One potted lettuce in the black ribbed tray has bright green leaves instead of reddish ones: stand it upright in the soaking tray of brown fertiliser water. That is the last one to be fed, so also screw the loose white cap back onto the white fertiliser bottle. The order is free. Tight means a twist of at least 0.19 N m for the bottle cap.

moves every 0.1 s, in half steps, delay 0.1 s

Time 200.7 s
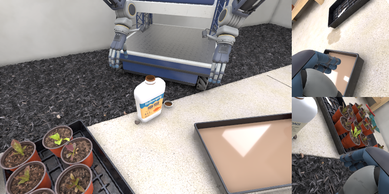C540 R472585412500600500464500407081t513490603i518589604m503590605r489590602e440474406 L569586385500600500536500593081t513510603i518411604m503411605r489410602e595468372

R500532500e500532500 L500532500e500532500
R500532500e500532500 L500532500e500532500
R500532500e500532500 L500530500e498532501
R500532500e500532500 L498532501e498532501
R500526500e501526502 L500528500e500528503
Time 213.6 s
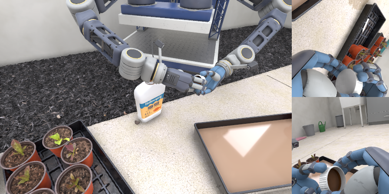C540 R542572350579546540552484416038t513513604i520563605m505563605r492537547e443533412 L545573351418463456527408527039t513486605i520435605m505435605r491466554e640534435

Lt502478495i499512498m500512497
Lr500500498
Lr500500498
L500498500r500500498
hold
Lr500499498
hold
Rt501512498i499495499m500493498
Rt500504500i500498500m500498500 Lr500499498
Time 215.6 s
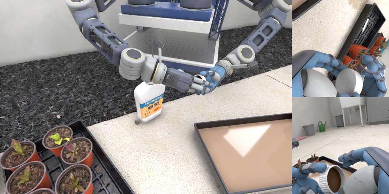C540 R542572350579546540552484416080t513493604i520585605m505585605r492534555e442531411 L545573351418463456527408527037t513486605i521436605m506436605r491464547e640533435

hold
R497498500 L501500502
R487492493 L505502504
R472484486 L509504505503500498500
R453486486501498502500 L508504504511498489500
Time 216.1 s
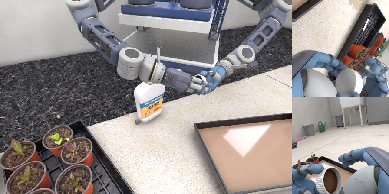C540 R539571348579546540552484416079t513494604i520585605m506585605r492534555e441530412 L546574352418464455527407526037t513486605i521436605m506436605r491464547e640533435

R440492488502496503500 L501502502520496477500
R434502490504496505500 L490496503528492468500
R434510493504496505500 L478488507535490463500
R432516497504496505500 L468482515538490461500
R429520500505496506500 L460478521538490461500
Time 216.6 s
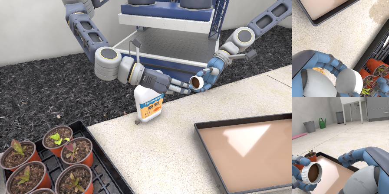C540 R523571346577547544555488417079t513494604i520585605m506585605r492534555e438527413 L543574353416498446500400504037t513486605i521436605m506436605r491464547e641510419

R426526499506496505500 L454474526538490461500
R424530500505494504500 L450472526538492461500
R427534504504494505500 L446474529538492461500
R432536504504496505500 L446478529536490462500
R445532504504496505500 L454480526531492468500
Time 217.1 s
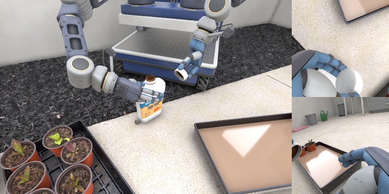C540 R503579347572548549559495419079t513494604i520585605m506585605r492534555e436527416 L530569361430547447465412468037t513486605i521436605m506436605r491464547e611467386

R459526506 L462484519524494476500t503478495i498512498m499511497
R466524506502498503500 L467488516521494478500
R468526507502498503500 L467490516518494478500e400460502
R467530510501498504500 L462490517522494476500e454500490
R467534513502498503500 L460492523528494474500e477526477
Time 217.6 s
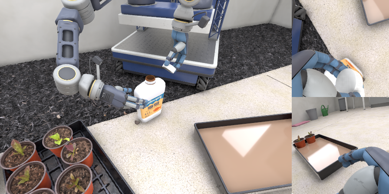C540 R491588349570549552561499421079t513494604i520585605m506585605r492534555e437531416 L519566366449575457447434447037t514486605i520436605m505437605r491464547e570445381

R468540515501498502500 L457494526531492471500e470536470
R472548519e512516499 L454500526534490466500
R478554527e509514498 L454506526538490461500e441566457
R490558533e506520505 L459514522538490461500e436580456
R504562538e506522508 L465524517535490463500
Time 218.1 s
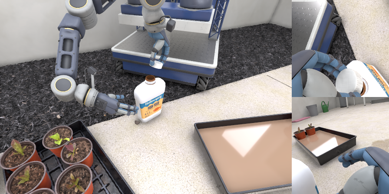C540 R484602356569549553561499421079t513494604i520585605m506585605r492534555e439536417 L508567374481597483437475426037t514486605i520436605m505437605r491464547e556460371

R518560539e503518508 L476532511530492470500t500478495
R527552538e502514506 L485534507521494478500
R523536530e501510504 L492528503510498487500
R516520518e501502502 L498516501505500494500
Re502500499 L500506500
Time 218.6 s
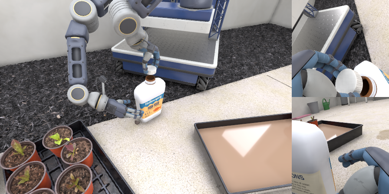C540 R489614364569549553561499421079t513494604i520585605m506585605r492534555e440539418 L505575376500600499438499422037t513486605i520436605m505437605r491464547e546473367

hold
hold
hold
hold
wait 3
R501500502t500506500i500494500m500495500 L503500500496500501500
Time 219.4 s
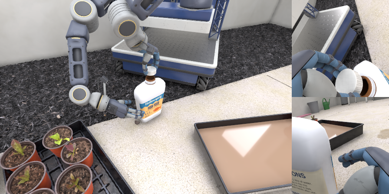C540 R490615364569549553561500421079t513494604i520585605m506585605r492534555e440539418 L505575376500600500438500422037t513486605i520436605m505437605r491464547e545474366

R505502504 L502504503490500500500
R506504505i500495500m500495500 L501508504484500499500
R509506505t500504500 L499510506482500499500
R509506505t499501500i500499500m500498500 L499510506482500499500
R508504504 L501510504482500499500
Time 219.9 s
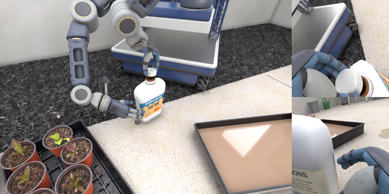C540 R491616365569549553561500421067t513500604i520579605m506580605r492534555e440540419 L505577376500599489438492422037t513486605i520436605m505437605r491464547e543472368

R506504505 L502510506486500501500t500478495
R509504505e502494493 L501510504491500502500
R509504505 L500510500
R508504504 L500506500
R506506505 L500502497
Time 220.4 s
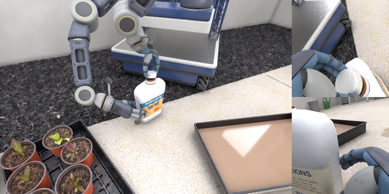C540 R494617366569549553561500421066t512500604i520578605m506579605r492534555e440539418 L505580377500598479438483423037t512486605i520436605m505437605r491464547e540470369

R508506507 L499500496
R506504505t500505500i500495500m500495500 L501500494
L501500494503500500500
Rt500505500i500495500m500495500 L501500494510500500500
Rt500505500i500495500m500495500 L499500493520500500500
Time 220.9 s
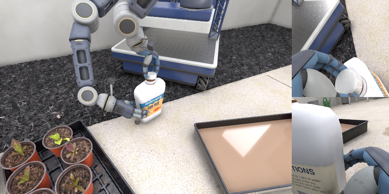C540 R495618368569549553561500421059t512504604i520575605m506575605r492534555e440540418 L505580376500598480438484423037t512486604i520436605m505436605r491464547e540471369

Rt500505500i500495500m500495500 L499504493526500500500
Rt500505500i500495500m500495500 L501506494524500502500
Rt500504500i500495500m500495500 L500506497517500502500
Rt500504500i500495500m500495500 L500508500
Rt500499500i501500500m500495500 L500508500502500499500
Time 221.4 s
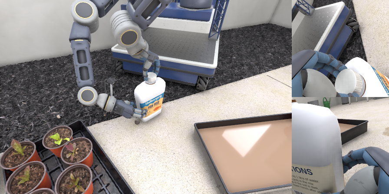C540 R495618368569549553561500421046t512509604i520568605m505568605r492534555e440540418 L505581375499600499438499421037t512486604i520436605m505436605r491464547e544479366

R500500500t500503500i500499500m500499500 L500504500
Rt501512499i500495500m500496499r500500499
Rt501522497i499491499m500493498r500500497
Rt501523496i499490499m499491498
Rt501523495i499488498m499489497 L500500500498508501500t503478495
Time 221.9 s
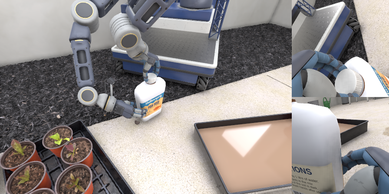C540 R495618368569549553561500421043t513510605i520567605m506566605r492534554e441540418 L506583375500600500438501421037t511486604i520436605m505436605r491464547e544480365

Rr500500498 L500500500498528501500
Rr500500498 L499500498498552501500
Rr500500498 L499500498498578501500
L498502501498596501500
Rt500522496r500501498 L498502501500602500500e455482517
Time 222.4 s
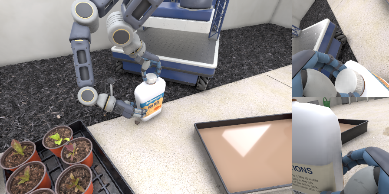C540 R495618368569549553561500421042t513511604i520566605m505565605r492534550e441540418 L505583375500600500414500450037t513486605i520436605m505437605r491464547e537478367

L500502500499602498500
L500502500498602501500e472476516
Rr500501498 L500502500498602501500
L501502502500602500500e485476514
L500502500500602500500
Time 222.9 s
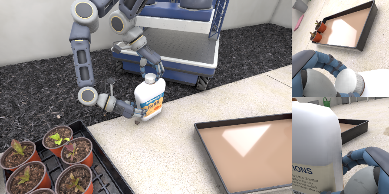C540 R495618368569549553562500421042t513511604i520566605m505565605r492535548e440540418 L505583375500600500410500543037t513486605i520436605m505437605r491464547e528471372

L500502500500602500500e505478506
R499498498 L501502502500602500500
L503502500500602500500
L501504502500602500500e535486493
L501502502498600501500
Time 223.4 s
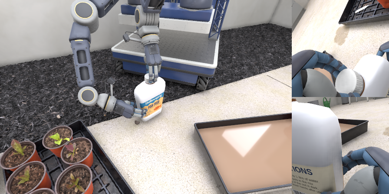C540 R495618368569549553561500421042t512511604i520566605m505565605r492535547e440540418 L505583375500600500484500599037t513486605i520436605m505437605r491464547e530465374

L501502502498600501500t500478495m501510498e560488489
L502502499500602500500
L502502499500602500500
L502502499498602501500
L502502499501602502500e589502491
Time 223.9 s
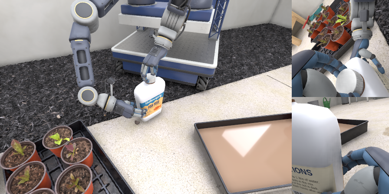C540 R495618368569549553561500421042t512511604i520566605m505565605r492535547e440540418 L505583376500600500572500569037t513486605i520436605m506437605r491464547e545460372

L500502500501600502500
L501502502500594500500
L504502499499582498500
L505502494499572498500e653620495
L503502490500572500500e614626500
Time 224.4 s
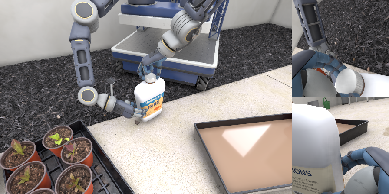C540 R496618368569549553561499421042t512511604i520566605m505565605r492535547e440540418 L505583376500600500599500486037t513486605i520436605m506437605r491464547e575469369

L499500496501582502500e550612496
L499500498501590502500
L500502500500596500500
L499502498500600500500
L499502498502602499500
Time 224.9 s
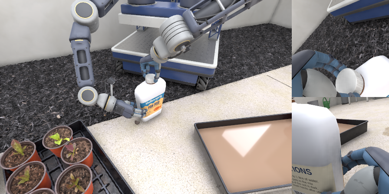C540 R495618368569549553561500421042t512511604i520566605m505565605r492535547e440540418 L506583375500600499559500419037t513486605i520436605m506437605r491464547e586495367

L499500498500592497500e421516480
L499500498499556498500
hold
R500500500
hold
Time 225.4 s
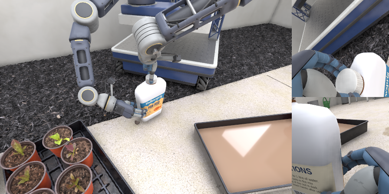C540 R495618368569549553561500421042t513511604i520566605m505565605r492535547e440540418 L506583375500600500499500400037t513486605i520436605m506437605r491464547e572499363

L497500500498502501500
L497502500498512501500
L498502501499526498500
L500502500499540498500
R498498501 L499502498498552501500
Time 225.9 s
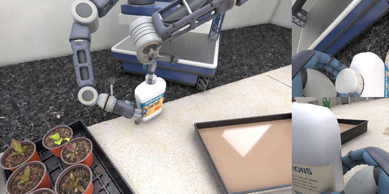C540 R496618368569549553561500421042t513511604i520566605m505565605r492535547e440540418 L506584375500600500489500401037t513486605i520436605m506437605r491464547e569499363

L497502500498556501500
L497502500498558501500
L497502500499558498500e459498499
Rt499523495r500501500 L497502500499554498500
L498502501498540501500t496478495
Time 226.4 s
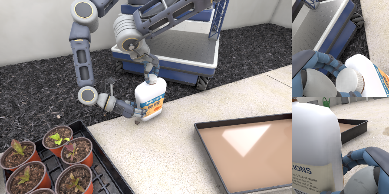C540 R495618368569549553561500421042t514511605i520566605m505565605r492535547e440540419 L506584375500600500441500419037t516486605i519436605m506437605r491464547e557498362

L498502501498528501500
R500500500500500500500 L500498500500490500500t493478495m500508498
hold
L498500501
Rt497523495m501491498
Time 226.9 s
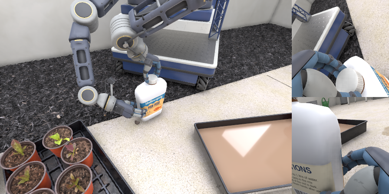C540 R495618368570549552560500420042t514511604i520566605m505564605r492536547e440540419 L506583375501600500432501426037t515486605i519435605m505437605r491464547e555497362

hold
L500500500500506500500t495478494m501510497
R500498500 L500500500500514500500
L499500498498524501500
L497500500498536501500e483500501
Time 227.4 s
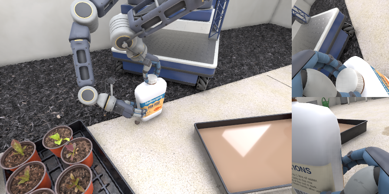C540 R495618368569549552560500420042t513511604i520566605m506565605r492536547e440540419 L506583375501600501429501429037t515486605i519435605m505437605r491464547e554497362

L498500501500534500500t493479494
L500500500500520500500
hold
hold
Lt496483496i500510498m500507498
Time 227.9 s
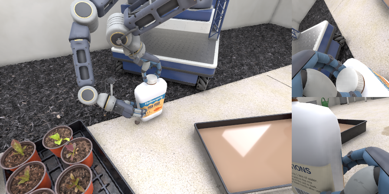C540 R495618368570549552560500420042t513511605i520566605m506564605r492536547e440540419 L506583375501600500417501445037t516486605i519435605m505437605r491464547e551496363

Lt497493499i500504499m500503499
Lt500501500i500499500m500499500
L500498500498502501500t498503500i500497500m501497500
Lt498505500i500496500m501495500
Rt497518497i500492499m500493499 L500498500t497516500i500486500m501484500r500501503
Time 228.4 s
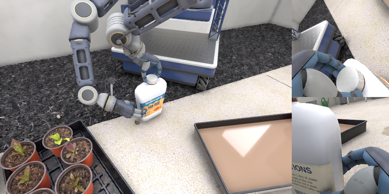C540 R495618368570549552560500420042t513511604i520566605m506565605r492536547e440540419 L505583375500600500417500445041t517487605i519432605m505436605r491464547e551496363

Rt499506500i500497500m500497500 L500494500t498519500i501478498m500475499r500502505
Rt501499500i500501500m500501500 L500486500t498515500i501486500m500479499r500502506
Rt502497500i499503500m500502499 L501480502t498507499m500492499r500501505
R499498498t502496500i499505500m500504500 L501478502i500502501m500502501
R491492492t501485500i500516500m500517500r500499504 L500472500m500504501r500500502
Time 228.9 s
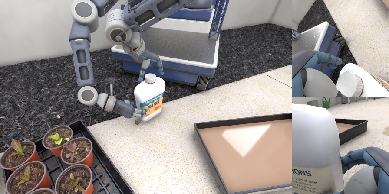C540 R495618368569549553561500421047t512508604i520568605m506567605r492536547e440540419 L505580375500600500416500445081t513507604i520413605m506411605r491466554e552493363

R481484485t500493500i500507500m499507500 L500466500
R470476478t500488499i500513500m499515500r500499504 L503460500i500501500
R462468471t500491498i500511499m499512500r500499504 L504454502500498500500
R452454461500506503500r500499504 L512452503500488500500
R440440453499512508500 L524452504500476500500e541474504
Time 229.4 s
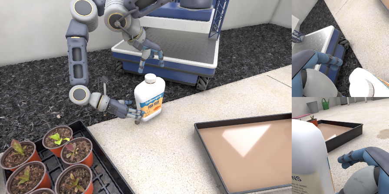C540 R489613363569549553561500421079t513493604i520585605m505585606r492535552e441538417 L506571375500600500417500445080t513507604i520415606m506414606r491466555e553487363

R431438450498518514500r500499502 L534452504501464502500e561474506
R428440452498522517500 L542454508501454502500e574468511
R424442455496526518500r500500501 L551456511500448500500e583466516
R420448459496528518500 L563460512500444500500e595466525
R417454461498530520500 L571462513500442500500e605464535
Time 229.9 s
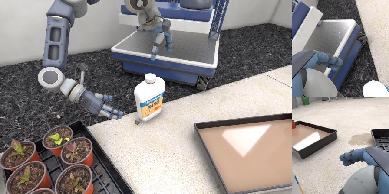C540 R470598349570559539545505411081t513489603i520589604m505590606r492534555e432522418 L516558377500600500442500419080t513507604i520415605m506414606r491466555e571478366

R414458461497532522500 L578462516500440500500
R409462464496534524500 L586466517500436500500
R410468469496534524500 L595470518503432500500
R410476471497536525500 L598472518501428502500
R412486475497538525500 L600474518500426500500
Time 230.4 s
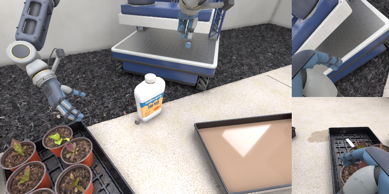C540 R445587339565574516515509401081t513489603i520589604m505590606r492534556e424507422 L538549381500600500498500400080t513507604i520415605m506414606r491466555e603467381

R417496478496542528500 L600478518500422500500e605470626
R425506482496544531500 L595484518500418500500
R442514487495542529500 L577488514500420500500
R459522493495536526500 L556492510500430500500
R478524497496526518500 L533496507500450500500
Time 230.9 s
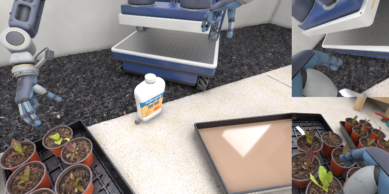C540 R423588332545589492474504404081t513489603i520589604m505590606r492534556e422497425 L564543385500600499567500426080t513507604i520415605m506414606r491466555e629458414

R489522499499514511500 L515498503500470500500
R497514500499506506500 L506500501
L503500500500498500500
hold
hold
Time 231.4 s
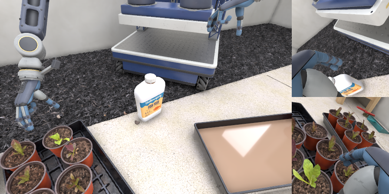C540 R420593332534593485461499408081t513489603i520589604m505590606r492534556e422497424 L568543386500600499584500446080t513507604i520415605m506414606r491466555e632455424

hold
hold
L498500501
R500498500
L498500501
hold
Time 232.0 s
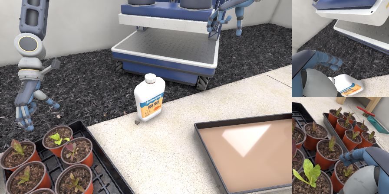C540 R420592332534593485461499408081t513489603i520589604m505590606r492534556e422497424 L568543386500600499584500445080t513507604i520415605m506414606r491466555e632455424

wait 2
Rt500498499i500504499m500501499r500500501
Rt500491496i499511495m500507496r499501513
Rt499485491i498515490m499513492r498521536
Rt497484489i498515489m499514491r497553539
Rt499488490m499514490r499575517
Rt501493493i500507494m499510492
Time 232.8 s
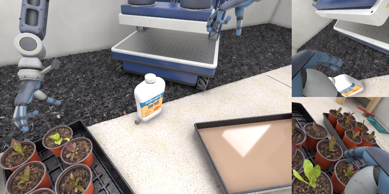C540 R420593332534593485461500408081t512475596i518603596m504601599r490552591e422497424 L568543386500600499584500445080t513507604i520415605m506414606r491466555e632455424

hold
Rr500509494
R502500499t500503502i500494504m500495504r500495504
R506506498t500504504r500495504
R509516495i500495504m500495504r500495504
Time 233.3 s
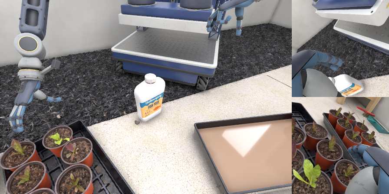C540 R420593332534593485461499408081t513470590i518607592m503608593r490607591e423497423 L568543386500600499584500445080t513507604i520415605m506414606r491466555e632455424

R517528492t500503503i500496503m500495504r500496503
R523538487t500502502i500497503m500496503
R526546488t500502502
R523550487t500503502
R515550493t500501500i500498501m500499500
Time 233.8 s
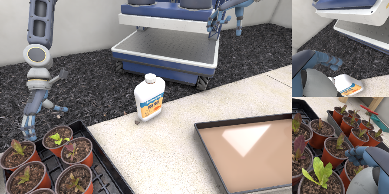C540 R425603329534593485462500408081t513475595i518602597m503602598r490602595e426507419 L568543386500600499584500445080t513507604i520415605m506414606r491466555e632455424

R506548498t500505503i500496502m500497501
R500544500t500501501i500500499m499500500
R502538499t500501501i500501499m500501500
R500526500
R500516500
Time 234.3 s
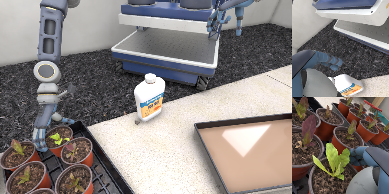C540 R427614328534593485462500408081t513478597i518600597m503601598r490602595e429517419 L568543386500600499584500445080t513507604i520415605m506414606r491466555e632455424

hold
R500502500
Rt500502502i500496503m500495504r500495503
Rt500505503m500495503
Rt500505503i500496503m500494504r500495503
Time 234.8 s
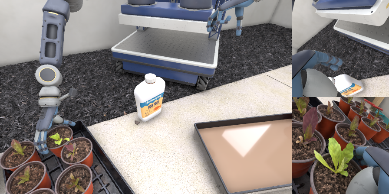C540 R427617328534593485461500408081t513478597i518600597m503601599r490601596e429520419 L568543386500600499584500445080t513507604i520415605m506414606r491466555e632455424

Rt500504502i500495503m500494503r500495503
Ri500494503m500494503r500495503
Rt500502501i500499500m500494503r500495503
Rt500499499m500495502r500495502
Rt500496498m500495501r500495501
